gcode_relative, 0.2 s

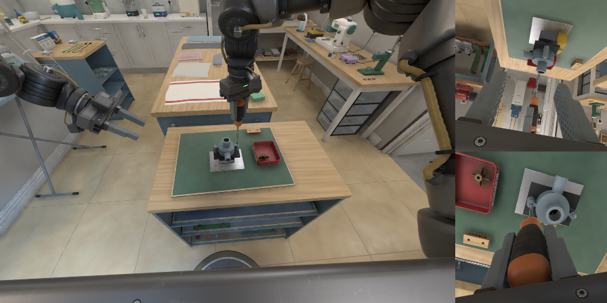R 544 -57 262, -2 -2 -100, -53 85 0, 29. L 489 257 259, 0 -75 -66, 100 1 0, 52. Base. Head -2 50. Camera 127 -3 567, 65 -3 -76, -4 -100 0

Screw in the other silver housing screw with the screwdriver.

T1 G91 G1 X0.7 Y-0.2 Z-0.1 A-0.1 B0.0 C-24.7 S0.1
